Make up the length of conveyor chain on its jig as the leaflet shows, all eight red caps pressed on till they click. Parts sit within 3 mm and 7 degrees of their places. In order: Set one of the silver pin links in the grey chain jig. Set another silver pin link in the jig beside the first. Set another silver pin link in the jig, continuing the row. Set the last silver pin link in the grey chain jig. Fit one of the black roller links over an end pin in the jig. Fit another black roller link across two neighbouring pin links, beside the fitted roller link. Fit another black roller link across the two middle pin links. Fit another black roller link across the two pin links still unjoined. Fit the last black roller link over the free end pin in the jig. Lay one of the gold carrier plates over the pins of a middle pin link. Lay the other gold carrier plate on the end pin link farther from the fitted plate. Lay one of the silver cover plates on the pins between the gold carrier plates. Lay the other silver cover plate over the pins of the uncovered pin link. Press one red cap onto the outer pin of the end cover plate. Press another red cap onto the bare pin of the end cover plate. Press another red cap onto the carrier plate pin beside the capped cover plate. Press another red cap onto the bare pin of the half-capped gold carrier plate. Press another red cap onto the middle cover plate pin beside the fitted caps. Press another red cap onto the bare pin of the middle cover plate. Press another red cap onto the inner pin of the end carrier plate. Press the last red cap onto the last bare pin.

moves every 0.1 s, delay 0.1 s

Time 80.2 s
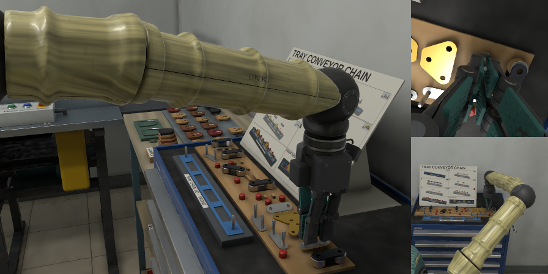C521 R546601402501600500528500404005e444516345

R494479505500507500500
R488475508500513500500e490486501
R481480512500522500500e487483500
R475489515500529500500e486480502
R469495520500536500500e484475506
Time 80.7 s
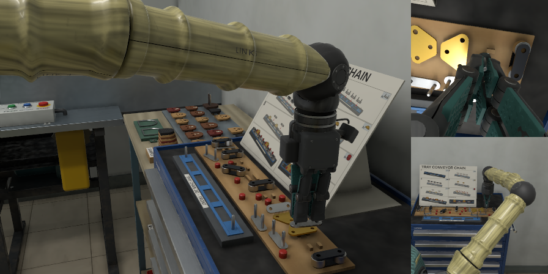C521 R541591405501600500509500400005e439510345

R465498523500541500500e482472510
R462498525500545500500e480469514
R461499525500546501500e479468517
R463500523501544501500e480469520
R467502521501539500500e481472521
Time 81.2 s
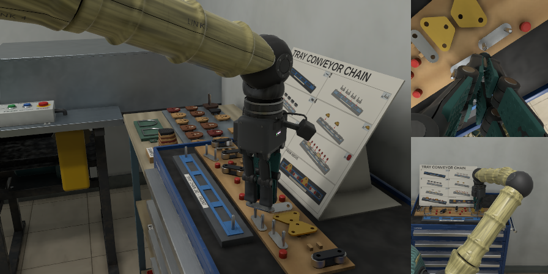C521 R522590417501600500436500423005e429494351

R474508517500532500500e487479520
R479514513500526500500e493485519
R487516509500517501500e497492513
R492513505500509501500
R496507503500504500500
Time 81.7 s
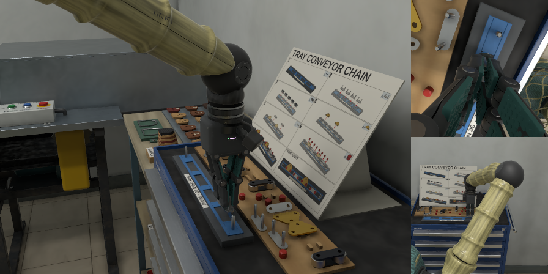C521 R509596425501600500405501468005e422483362

R499502501
hold
hold
hold
hold
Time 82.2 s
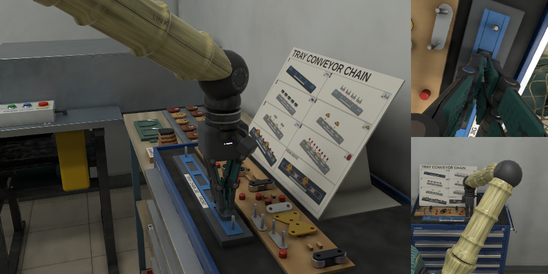C521 R508597426501600500404500471005e423483363

R500501501
R500504501
R500506500
R500506500
R500504501
R500502501
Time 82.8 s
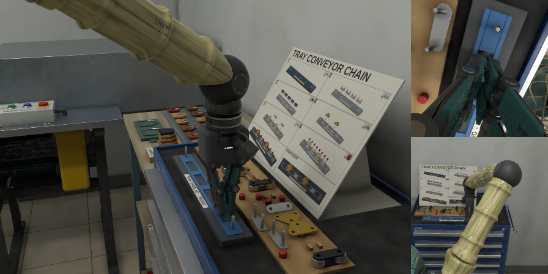C521 R508600426500600500404500471005e424484363

hold
hold
R500501500500500500524
hold
hold
hold
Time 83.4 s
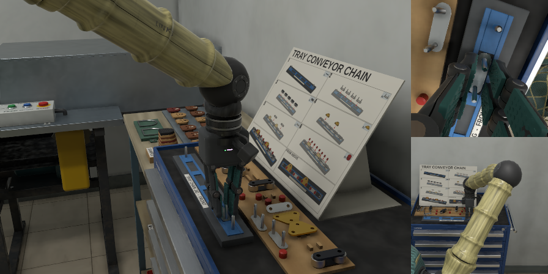C521 R508600426500600500404500471029e424484363

hold
hold
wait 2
R499494501
R499488501
R500482500e494497496
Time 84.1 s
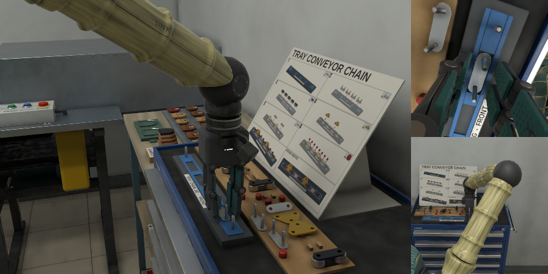C521 R508600426500600500404500471030e423484363

R501480500e494497495
R503485497
R507493494
R516498488
R525499481
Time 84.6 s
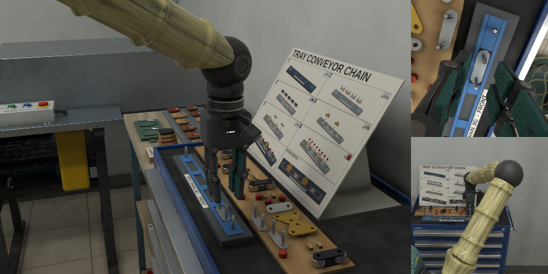C521 R509592425500600500404500471030e421482362

R531500476e513515491
R533501473500499500500
R532502475
R527503479
R518504486
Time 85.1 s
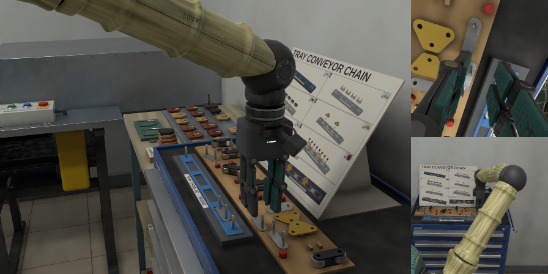C521 R526592412500600501404500470030e428490358

R510504492
R505502497
hold
hold
hold
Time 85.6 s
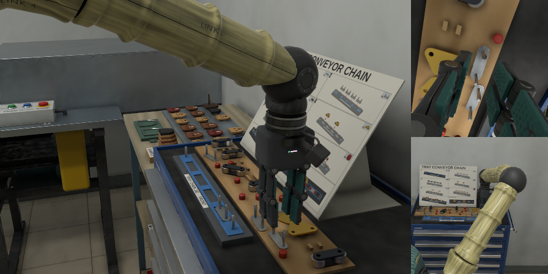C521 R532594408500600500404500470030e431493358

R499503500500500500490
R499508500e503504496
R500512500
R500514500
R500513501
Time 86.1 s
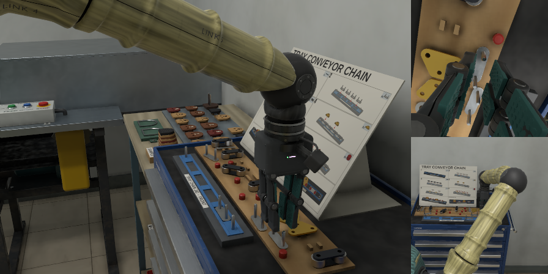C521 R531597408500600500404500470020e432494357

R499511501
R499508500
R500505500
hold
hold
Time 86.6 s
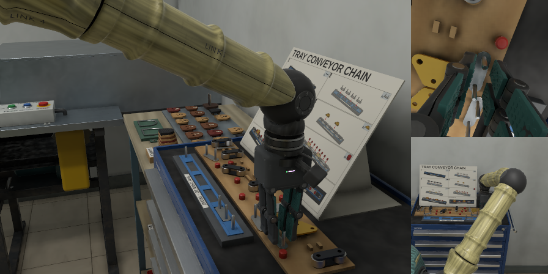C521 R531602408500600500404500470020e434495358

R499499501500500500480
hold
R500500500
R500500500
hold
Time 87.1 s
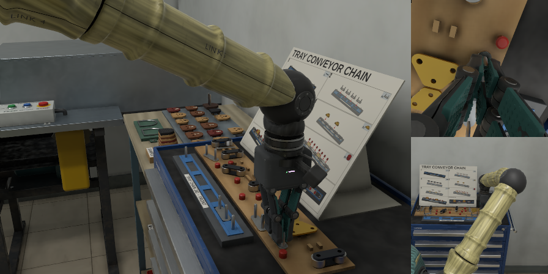C521 R531602408500600500404500470005e434495358

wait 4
R500500500
hold
hold
R499495500
R499488501
R498477503e493494498
R495471507e490492499
R489472514e488488503
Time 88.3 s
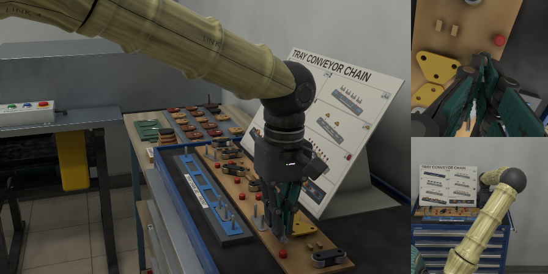C521 R531597408500600500404500470005e432494357

R484479521
R479488528
R474497534e492487513
R471500538e492487514
R469500540e492486517
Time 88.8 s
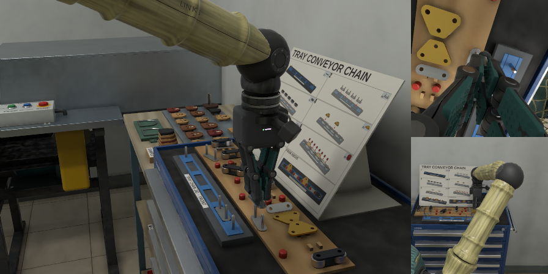C521 R521588420500600500404500470005e426486362

R469499539e492487517
R472499536500501500500e493489517
R477502529
R483505523
R488513516
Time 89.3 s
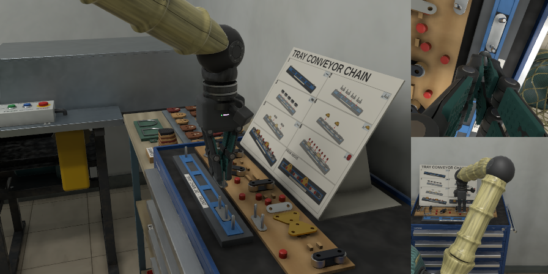C521 R506589440501600499404501471005e422479371

R493519509
R497520504e508505502
R500514501
R500507500
R499502500
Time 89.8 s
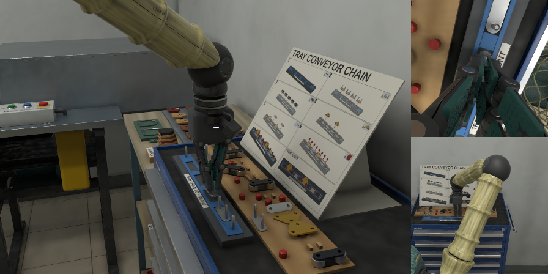C521 R503597445500600500404500471005e424480375

hold
hold
R500501500
R499503501
R499505501500500501500
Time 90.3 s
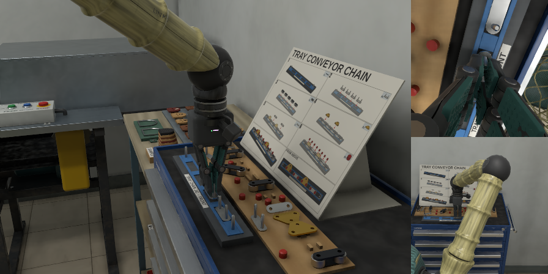C521 R502598444500600500404500471005e425480375

R500505501
R500504501
hold
hold
hold
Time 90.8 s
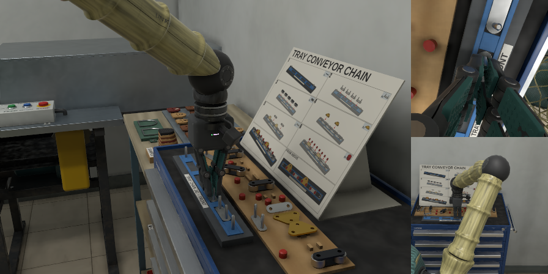C521 R502600445500600500404500471005e426481376

R500501500500500500524
hold
hold
hold
hold
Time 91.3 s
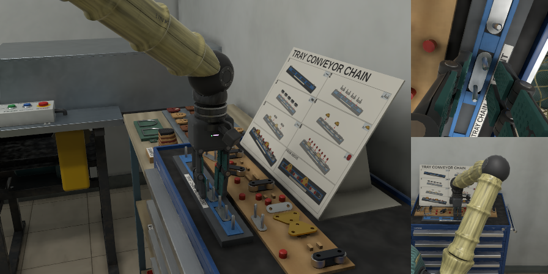C521 R502600445500600500404500471030e426481376

hold
R499494500
R499488500
R500481501e494497494
R501479500
R504485496
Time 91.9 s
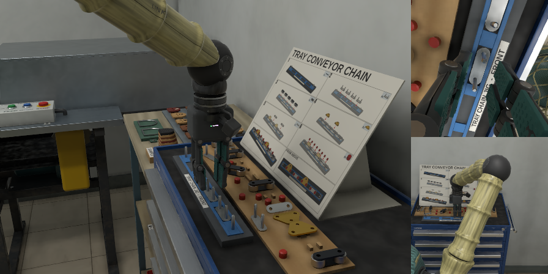C521 R502594445500600500404500471030e424480375

R507493493
R515498485500501500500
R523500476500502500500
R529501469500503500500e509512485
R532501467e511514484
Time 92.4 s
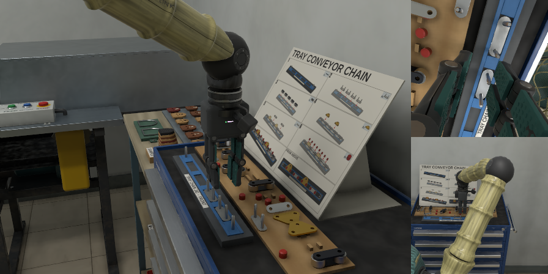C521 R510591436500600500404500473030e424481371

R531501468500502499500e510513487
R525503473500502499500e509511491
R517504481e507508494
R510504490499501500500e505505498
R505503496
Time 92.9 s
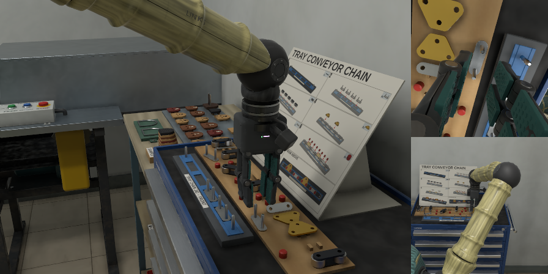C521 R524593422500600501403500476030e429487365

hold
R499499501500500499500
hold
hold
R500504500500500500490
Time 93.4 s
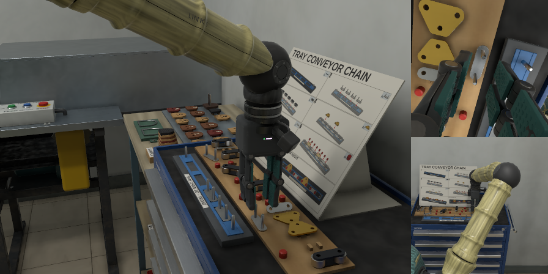C521 R524594422500600500403500477030e430488365

R500508500
R500512500
R500514501
R500514501
R499512500
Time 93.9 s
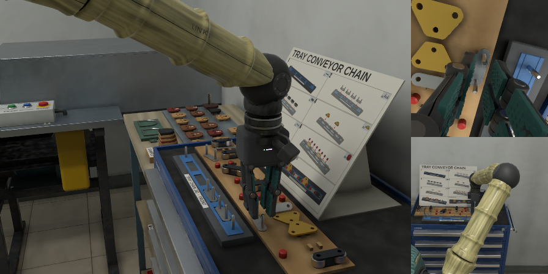C521 R525599422500600500403500477020e431489365

R499508500
R499504501
R500501501
hold
R500499500500500500480
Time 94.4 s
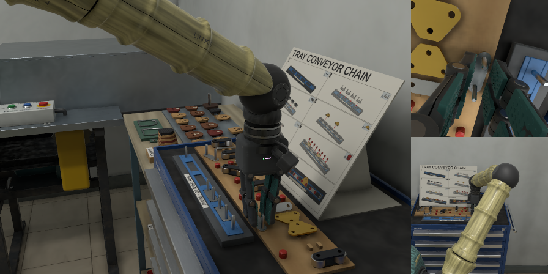C521 R525602422500600500403500477020e433490366

hold
hold
hold
hold
hold
R497494504e498499498
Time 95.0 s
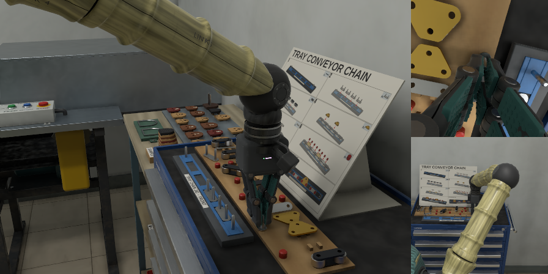C521 R525602421500600500403500477005e433490366

R494487510
R488478518500499500500
R482471526
R476472536500499500500e486483514
R472479543500498500500e488485517
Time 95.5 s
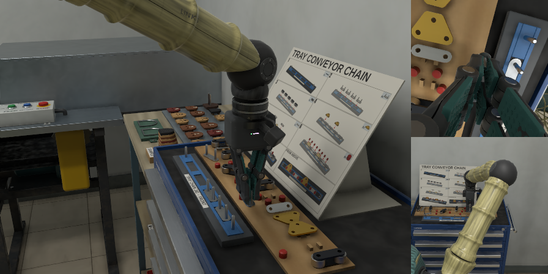C521 R519592431501600500403501476005e428485368

R470490547e491486522
R469497548500498501500e494488524
R471501544e496490524
R474505538500498500500e497493522
R480513529
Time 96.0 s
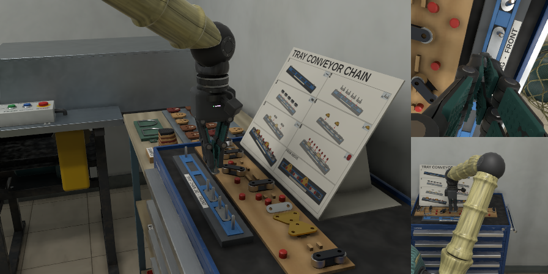C521 R502589455500600500404500473005e424478381

R486520521501499501500
R493519512
R498514505
R499507501
hold
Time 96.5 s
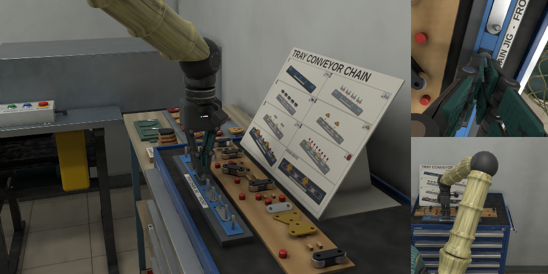C521 R497597463500600500404500471005e425478388

hold
hold
R500502500
R500504500
R500506500
R500506500
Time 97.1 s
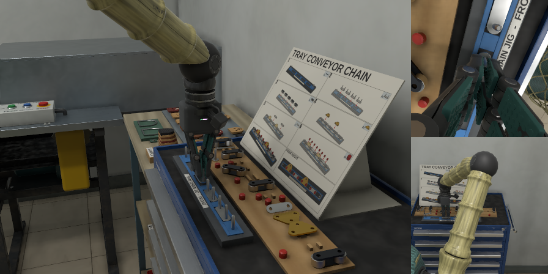C521 R497598463500600501404500471005e426478389

R499504500
R499502500
R500501500
Re502501498
hold
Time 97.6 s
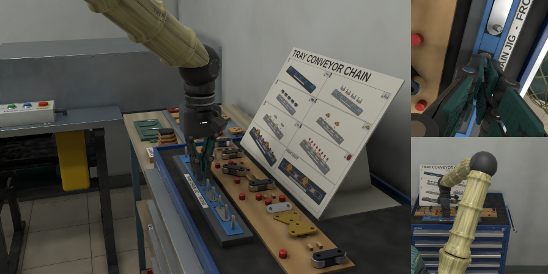C521 R497600463500600500404500471005e427479389

hold
R500501500500500500524
hold
hold
hold
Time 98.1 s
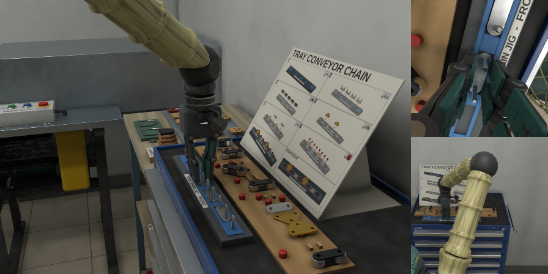C521 R497600463500600500404500471028e427479389

hold
hold
R500494500
R499488500
R499482501e493496495
R500479502500498500500e494497494
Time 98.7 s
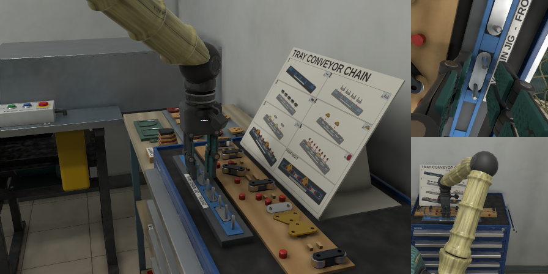C521 R497598463500600501404500471030e426478388

R501484505500493500500e498500495
R501493508500488500500e504504497
R501499513500480500500e511508497
R502500518500472500500e516512497
R502500523500465500500e520517498
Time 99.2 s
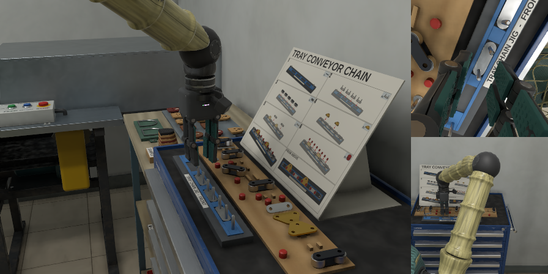C521 R497591466500600501411500454030e426479386

R502500527500459500525e523520499
R502500530500455500500e525522500
R503500531500452500500e526524503
R503501531500451500500e525525505
R503501531501452500500e524524507
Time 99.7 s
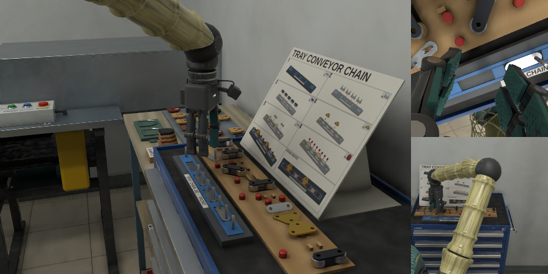C521 R499591481500600500470500405056e439490386

R502501528501457500500e520521508
R502500524500462500500e517519509
R502501520500469500500
R501503516501477500500
R500504510501485500500
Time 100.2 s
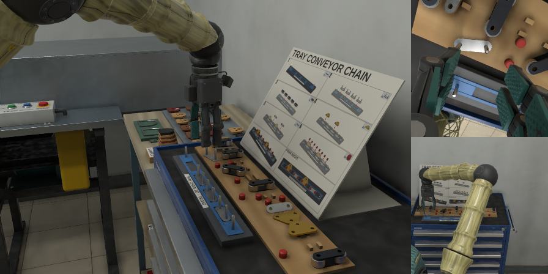C521 R500592495500600500545500411055e449501391

R500505505500491500500
R500503502
hold
hold
hold
